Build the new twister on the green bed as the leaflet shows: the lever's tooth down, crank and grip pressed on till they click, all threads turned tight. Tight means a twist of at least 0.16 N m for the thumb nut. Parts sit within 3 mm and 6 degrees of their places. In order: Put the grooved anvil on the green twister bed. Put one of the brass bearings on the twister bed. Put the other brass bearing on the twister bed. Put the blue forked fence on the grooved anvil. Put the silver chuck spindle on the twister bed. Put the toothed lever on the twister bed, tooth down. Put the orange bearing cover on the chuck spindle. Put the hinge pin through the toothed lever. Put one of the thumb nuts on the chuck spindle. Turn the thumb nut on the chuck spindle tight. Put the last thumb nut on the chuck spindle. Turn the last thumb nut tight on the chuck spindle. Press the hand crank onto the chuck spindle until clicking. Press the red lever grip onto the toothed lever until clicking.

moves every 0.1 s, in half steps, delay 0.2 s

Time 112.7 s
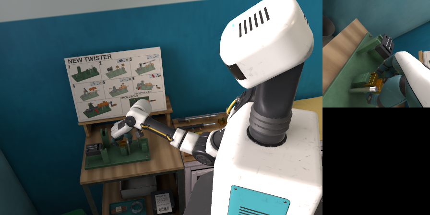C536 R444710472497598521401500486021t515521625i515572626m506544573r490541564l478540559e533674423

R502490496t500496500i500503500r500500502
R502474493501500502500
R506456492501502502500t500497500
R510442494500508500500
R520434504499520498500
R531428520497540497500
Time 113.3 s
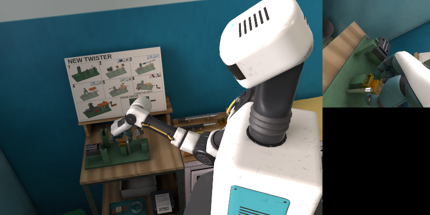C536 R444704472497598522401500486026t515518625i516575626m506544574r490541566l478540559e533674424

R542428535497556497500
R548434543496564498500
R551440543497566500500
R550446541497566503500
R550448539500566506500
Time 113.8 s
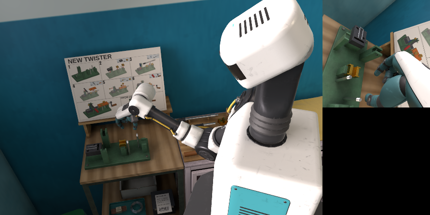C536 R453689479506598518403501526026t515518625i516575626m506544574r490541566l478540559e536673427

R550450539501566507500
R550452539502564509500
R549452537502564509500
R549454537504562510500
R548456533505560512500
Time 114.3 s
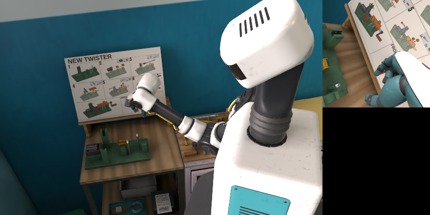C536 R467676490509599513437496577026t515518625i516575626m506544574r490541566l478540559e539670433

R538466525504548510500
R521480511502526506500
hold
R500496497
hold
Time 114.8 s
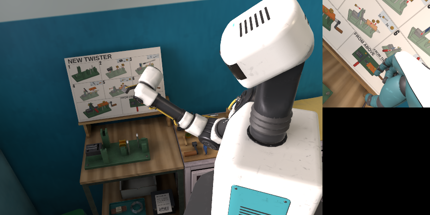C536 R474670496506599512465490593026t515518625i516575626m506544574r490541566l478540559e539668436

hold
B492498493
B479496479
B465494466
B455492457
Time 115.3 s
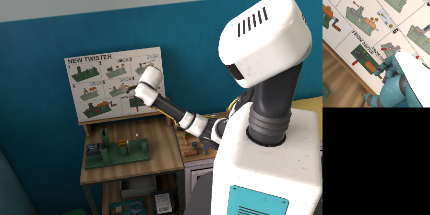C536 R480670497507599512467491594026t515518625i516575626m506544574r490541566l478540559e546668435

B452492455
B456493458
B468494468
B484497483
hold
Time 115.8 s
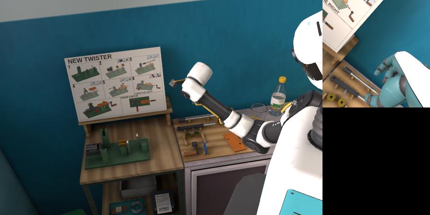C536 R530669498508599512481490598026t515518625i516575626m506544574r490541566l478540559e581668428

hold
hold
hold
hold
hold
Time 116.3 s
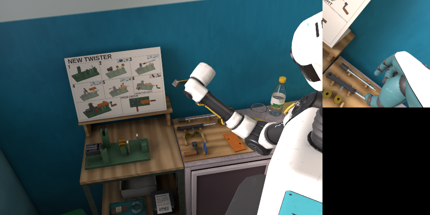C536 R528670499509599511482491598026t515518625i516575626m506544574r490541566l478540559e581668428

hold
hold
hold
hold
R519512513497522503500
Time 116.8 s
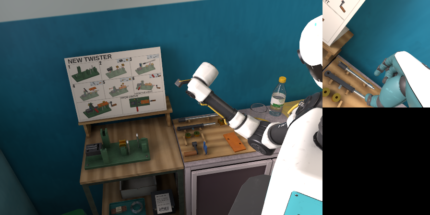C536 R530669498509599511482490598026t515518625i516575626m506544574r490541566l478540559e582668428

R541528525493544504500
R553538536491560505500
R556540536493564504500
R556544536494568505500
R557546535495568504500
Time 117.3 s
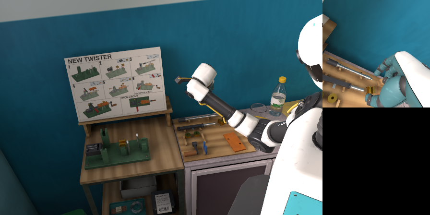C536 R538677505508600503517496598026t515518625i516575626m506544574r490541566l478540559e583666430

R557544535498568504500
R557544532500566503500
R562548531501566504500
R561550529503566503500
R559556528505564503500
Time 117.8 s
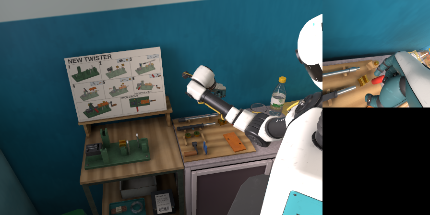C536 R551688513504600497564500577026t515518625i516575626m506544574r490541566l478540559e581663433

R555564523505560503500
R540566515505542503500
R521560506504522502500
R506538498
hold
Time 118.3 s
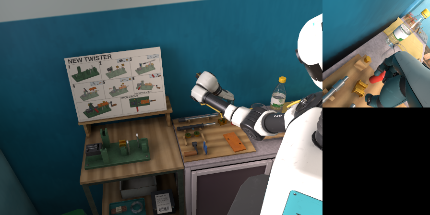C536 R563704519500600499592500539026t515518625i516575626m506544574r490541566l478540559e577659437

hold
hold
hold
R503520497
R503542497
R502554496
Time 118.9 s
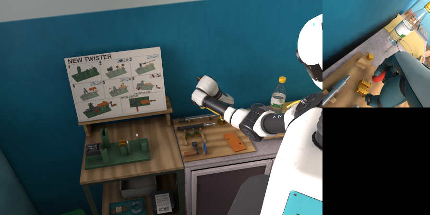C536 R564708519500600500592500538026t515518625i516575626m506544574r490541566l478540559e576659436

R500546497
R499528496
hold
R502496496
hold
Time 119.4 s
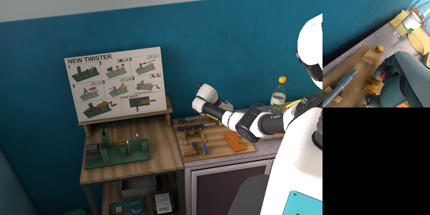C536 R564719519500600500592500538026t515518625i516575626m506544574r490541566l478540559e572659435

hold
hold
Rt500506500i499495500
hold
Rt500506500i500494500
Rt500505500i500494500
